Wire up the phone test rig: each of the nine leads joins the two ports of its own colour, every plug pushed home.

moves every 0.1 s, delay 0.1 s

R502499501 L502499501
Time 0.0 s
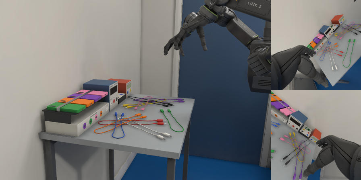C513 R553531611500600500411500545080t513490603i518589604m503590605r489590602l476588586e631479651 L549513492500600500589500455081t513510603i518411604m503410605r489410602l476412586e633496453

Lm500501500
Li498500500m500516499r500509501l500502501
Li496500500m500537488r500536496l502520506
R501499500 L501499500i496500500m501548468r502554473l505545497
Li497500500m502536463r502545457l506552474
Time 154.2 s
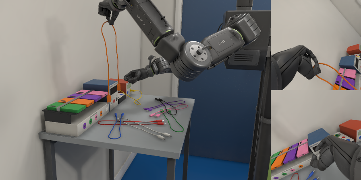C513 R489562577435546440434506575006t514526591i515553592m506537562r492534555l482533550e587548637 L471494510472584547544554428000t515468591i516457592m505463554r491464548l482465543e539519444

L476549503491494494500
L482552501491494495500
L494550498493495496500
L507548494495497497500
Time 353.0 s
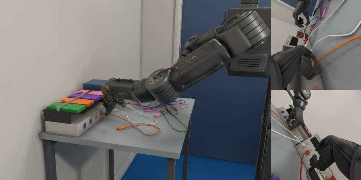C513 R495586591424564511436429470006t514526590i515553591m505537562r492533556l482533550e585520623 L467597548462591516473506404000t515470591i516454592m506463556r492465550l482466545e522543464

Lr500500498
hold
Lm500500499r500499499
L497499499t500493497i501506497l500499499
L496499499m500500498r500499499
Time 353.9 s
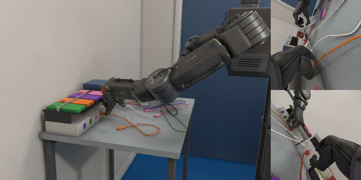C513 R495586591424564511436429470006t514526590i515553591m505537562r492533556l482533550e585520623 L466597548462591516473506404000t515470591i516455592m506463553r492464548l481465543e522542465

L492501498
L494500497
L494499497500499500500
L494498497
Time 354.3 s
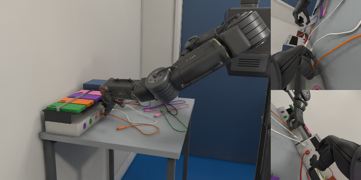C513 R495586591424564511436429471006t514526590i515553591m505537562r492533556l482533550e585520623 L465597549462591516473506404000t515470591i516454592m506463553r492464548l481465543e522542466

hold
L495499498
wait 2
L496499498t500494497i501505497
L498499498t500498498i500500499m500500504r500500501l500500501
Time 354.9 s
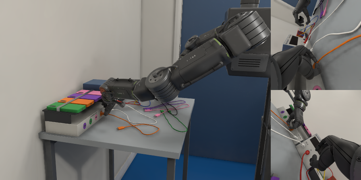C513 R495586591424564511436429470006t514526590i515553591m505537562r492533556l482533550e585520623 L465597549462591516474506404000t515470591i516454592m506463553r492464548l481465543e522542466

L501499498t499503499i499495500m500502506r500501504l501501503
L503499498t499505500i499493500m500502507r500502507l501502506
L504498499t499506501i499493501m499500506
L505496499t500503501i499493501
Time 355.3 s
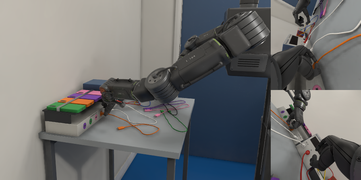C513 R494586591424564511436429470006t514526590i515553591m505537562r492533556l482533550e585520623 L465597548462591516474506404002t515472590i515450591m506465559r492466553l482466548e522542465

L508491497t500501500i499497500
L513484493500499500500i500500499r500500501
L517476488500495499500i500502500l500501501
L519471482500489498500
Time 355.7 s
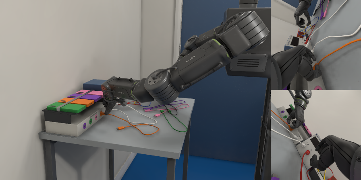C513 R494586591424564511436429470006t514526590i515553591m505537562r492533556l482533550e585520623 L469593547461591515476506403007t514474590i515446591m505464562r492466555l482467550e521543459

L519468474500482497500
L519470467499475497500
L518477460499470496500
L518487456500467496500
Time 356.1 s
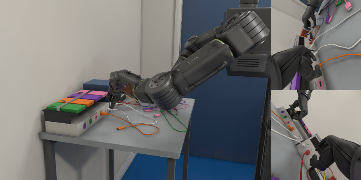C513 R494586591424564511436429470006t514526590i515553591m505537562r492533556l482533550e585520623 L475583537462592504501505400007t514474590i515447592m505464562r492466555l482468550e523544445

L517502456500466495500
L516516458500466496500
L513526464500469496500
L510529471500473497500
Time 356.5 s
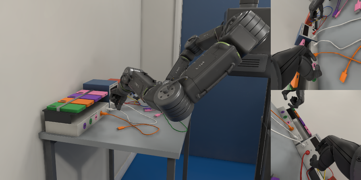C513 R494586591424564511436429470006t514526590i515553591m505537562r492533556l482533550e585520623 L480586522468594491538505408007t514474590i515447592m505464562r492466555l482468550e531551436

L508525480500480497500
L506518487500486498500e511509498
L504510493500492499500
hold
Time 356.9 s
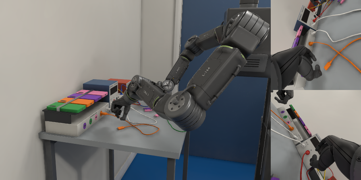C513 R494586591424564511436429470006t514526590i515553591m505537562r492533556l482533550e585520623 L482593517472595486555504417007t514474590i515447592m505464562r492466555l482468550e536555435

hold
L501500499
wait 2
L504503501
L507507503
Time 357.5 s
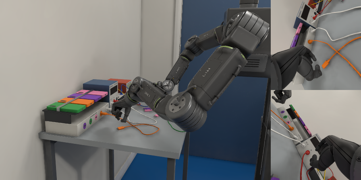C513 R494586591424564511436429470006t514526590i515553591m505537562r492533556l482533550e585520623 L482594517473595485556503417007t514474590i515447592m505464562r492466555l482468550e536555435

L512513506
L514517507
L512518506
L508517504
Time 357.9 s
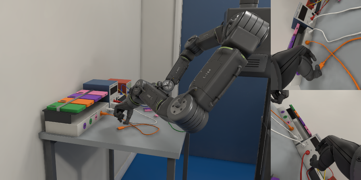C513 R494586591424564511436429470006t514526590i515553591m505537562r492533556l482533550e585520623 L486599519473595485556503418007t514474590i515447592m505464562r492466555l482468550e539558436

L504513502
L502509500
hold
L501502499
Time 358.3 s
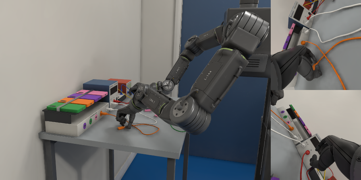C513 R494586591424564511436429470006t514526590i515553591m505537562r492533556l482533550e585520623 L487603520473595485556503417007t514474590i515447592m505464562r492466555l482468550e540559437

hold
Lt500496500i501505500
hold
hold
Lt500498500i500505500
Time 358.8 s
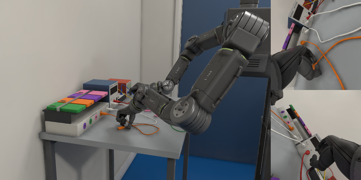C513 R494586591424564511436429470006t514526590i515553591m505537562r492533556l482533550e585520623 L487603520473595485556504417002t514471590i515450592m505464562r492466555l482468550e540559437

Lt500498500i500505500
Lt500498500
Lt500497500i500505500
Lt500500499i500501500
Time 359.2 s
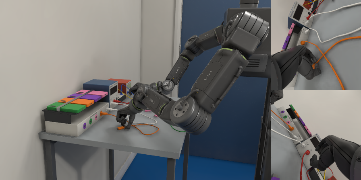C513 R494586591424564511436429470006t514526590i515553591m505537562r492533556l482533550e585520623 L487603520473595485556504417000t514470591i516454592m505464562r492466555l482468550e540559437

Lt501497498i501504498m500500499r500500499l500499499
Lt501496498i501505498m500500497r500500497l501500498
hold
Lm500500497l501500498
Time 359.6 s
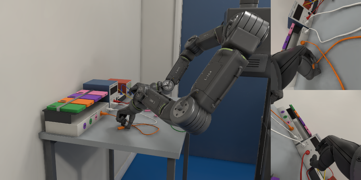C513 R494586591424564511436429470006t514526590i515553591m505537562r492533556l482533550e585520623 L487603520473595485556504417000t515469590i516455591m505464560r492466554l482467549e540559437

Lm500500497r500500498l500500498
Lr500500498l500500498
Lm500500497r500500498l500500498
hold
Lm500499498r500500498l500499498
hold
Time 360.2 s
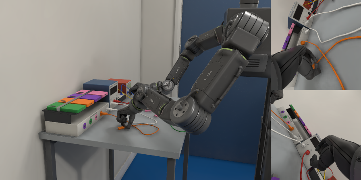C513 R494586591424564511436429470006t514526590i515553591m505537562r492533556l482533550e585520623 L487603520473595485556504417000t515469590i516455592m505463554r492466549l482467545e540559437

L501500499
L501498499
L501493498r499499499l500499499
L501483498
L502472496t500497499i500503499m500500501r500499500l500499500
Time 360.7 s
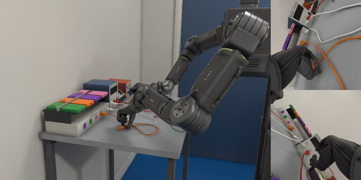C513 R494586591424564511436429470006t514526590i515553591m505537562r492533556l482533550e585520623 L487602520473595485556503417000t515469590i516456592m505463554r492466549l482466544e540558437

L507469488m500500502r500500501l500500501
L512472479r500500502l500501502
L518481465500501500500i501503498
L524490455
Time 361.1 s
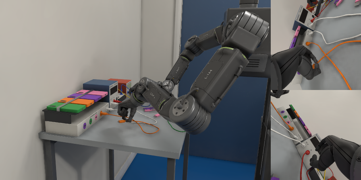C513 R494586591424564511436429470006t514526590i515553591m505537562r492533556l482533550e585520623 L489592515472595486556504417000t514469591i516456592m505463556r492465550l482466545e540556430

L527500450500502500500t501496498i501504498
L526507452t501495498
L522514461i501505497m500500499r500499499l501499499
L516518472
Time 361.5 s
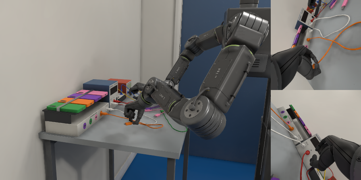C513 R494586591424564511436429470006t514526590i515553591m505537562r492533556l482533550e585520623 L498592500472595486555504416000t515469591i516456592m505463556r492465550l482466546e547552413

L509522484i500504497r500499498
L505524492t500497498i500503498r500500499
L502521497m500500501r500501501
L501516499500501500500l500501501
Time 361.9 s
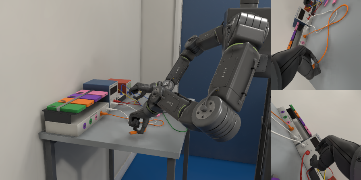C513 R494586591424564511436429470006t514526590i515553591m505537562r492533556l482533550e585520623 L501600494472595486555504416000t514469591i516455592m505463555r492465549l482465545e551552410

hold
hold
L501501499
hold
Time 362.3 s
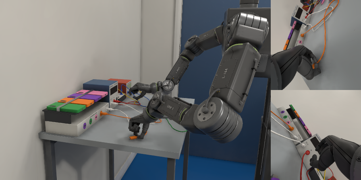C513 R494586591424564511436429470006t514526590i515553591m505537562r492533556l482533550e585520623 L500603494472595486554504416000t514469590i516455592m505463556r492466550l482466546e551552411

hold
Lm500501501
Lt500498499i500501499m500501502r500500501l500500501
Lt500502500i499496500m500501504r500500504l501501502
Lt500505500i499492500m500500505r500501504l501502503
L501500500i498492500r500501504
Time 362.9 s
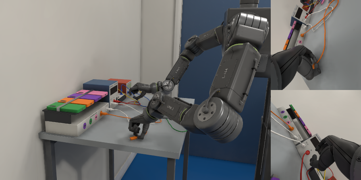C513 R494586591424564511436429470006t514526590i515553591m505537562r492533556l482533550e585520623 L501603494472595486554504416000t514470590i516453591m505464560r492466553l482467548e551552411

Lt500505501i498493501r500500502l500500502
Li499495501
hold
hold
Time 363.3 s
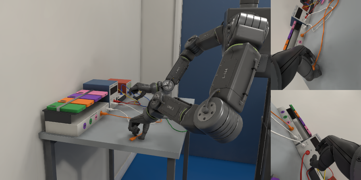C513 R494586591424564511436429470006t514526590i515553591m505537562r492533556l482533550e585520623 L501603494472595486554504416007t514474590i515445592m505464562r492466555l482468550e551553411

hold
Lt500499499i500502499
L501497500t501498499i501503499m500500498r500500498l500499499
L503493500m500500497l500500498e496497499
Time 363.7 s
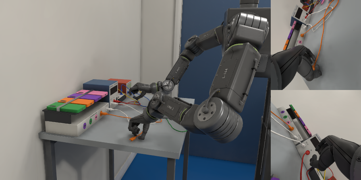C513 R494586591424564511436429470006t514526590i515553591m505537562r492533556l482533550e585520623 L501603494472595486554504416006t514473590i515446591m505464562r492466555l482467549e551553411

L505482502r500500497e494495498
L507473503t500499500i500501500m500500498l500500498
L506469502t499502501i499499501m500500503r500500502l500500502
L504472501r500500502l500500501
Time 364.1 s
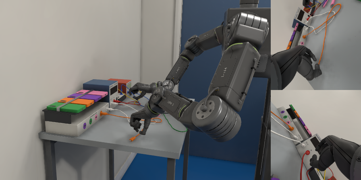C513 R494586591424564511436429470006t514526590i515553591m505537562r492533556l482533550e585520623 L502594495472595486554504416005t515473590i515448591m505464560r492466554l482467548e550551410

L502481500t500502501m500500502
Lm500500501r500500501l500500501
hold
hold
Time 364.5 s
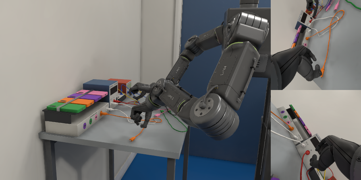C513 R494586591424564511436429470006t514526590i515553591m505537562r492533556l482533550e585520623 L503591495472595486554504416007t515474591i515447592m505464562r492466555l482467550e548550409

L501499500
hold
R502497500501499499500
R505494501503498496500
R511487503507497491500
R519479505512494486500
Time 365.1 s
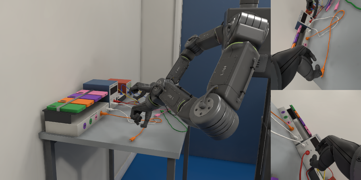C513 R495585591426566512434432468006t514526590i515553591m505537562r492533556l482533550e587517624 L503591495472595486554504416007t515474591i515447592m505464562r492466555l482467550e548550409

R526471506517492481500e533465518
R531466507520490477500e537459517
R533462506521488474500e531451513
R534461504521487474500e525446508 Le500500501
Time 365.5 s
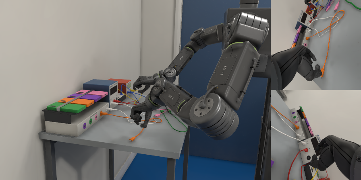C513 R505575594443579522424460449006t514526590i515553591m505537562r492533556l482533550e598504630 L503591495472595486554504416007t515474591i515447592m505464562r492466555l482467550e548549409

R534463502520486475500e518445503
R534468501519484477500e519456501
R533478495515479481500e518472500
R531491487510473487500e518490501
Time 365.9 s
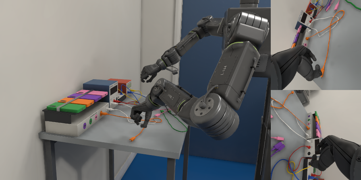C513 R517565595460586532429493430006t514526590i515553591m505537562r492533556l482533550e605489631 L503591495472595486554504416007t515474591i515447592m505464562r492466555l482467550e548550409

R529502481504468493500e515502501
R526508479501466496500e511508501
R523511478499465498500e506510501
R519513475498464498500e501517502
